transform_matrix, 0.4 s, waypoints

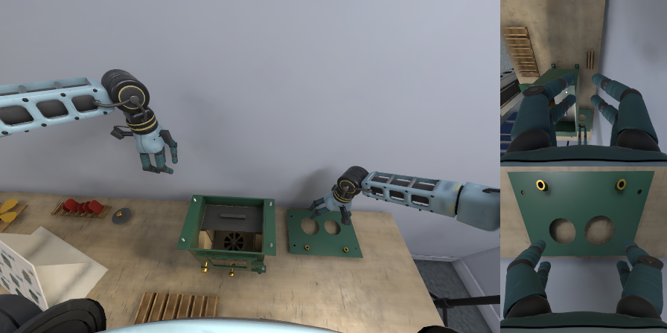R 453 -277 135, 0 0 -100, -1 100 0, 106, tips 19 -61 131, 19 61 131, -19 61 131, -19 -61 132. L 455 270 387, -1 0 -100, 100 0 -1, 22, tips 18 19 131, 19 -19 131, -19 -19 131, -19 19 131. Base. Camera 131 5 784, 64 4 -77, 6 -100 0
right matrix: -1.000 -0.012 -0.003 0.453 -0.012 1.000 0.004 -0.277 0.003 0.004 -1.000 0.135; gripper: 0.106; thumb: 0.019 -0.061 0.131; index: 0.019 0.061 0.131; middle: -0.019 0.061 0.131; ring: -0.019 -0.061 0.132
left matrix: -0.004 1.000 -0.010 0.455 1.000 0.004 -0.002 0.270 -0.002 -0.010 -1.000 0.387; gripper: 0.022; thumb: 0.018 0.019 0.131; index: 0.019 -0.019 0.131; middle: -0.019 -0.019 0.131; ring: -0.019 0.019 0.131
base: 0.000 0.000 0.000

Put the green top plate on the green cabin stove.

right matrix: -1.000 -0.019 0.001 0.453 -0.019 1.000 0.004 -0.278 -0.001 0.004 -1.000 0.078; gripper: 0.096; thumb: 0.019 -0.056 0.132; index: 0.019 0.052 0.132; middle: -0.019 0.053 0.132; ring: -0.019 -0.054 0.133
left index: 0.019 -0.020 0.131; middle: -0.019 -0.020 0.131; ring: -0.019 0.020 0.131
